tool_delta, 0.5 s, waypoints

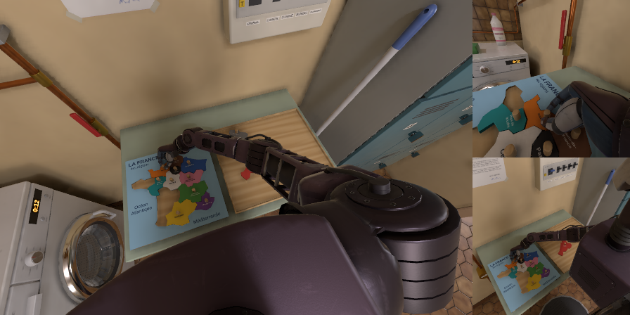R -287 636 288, -32 80 -51, -84 0 54, 5, tips 13 27 104, 14 52 105, 6 38 53, -9 36 47, -19 35 42. Camera 1546, 0 89 45, 100 0 0

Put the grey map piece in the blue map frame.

R509498482499500501507t500495500i499504500m500498505r500499505l501498505
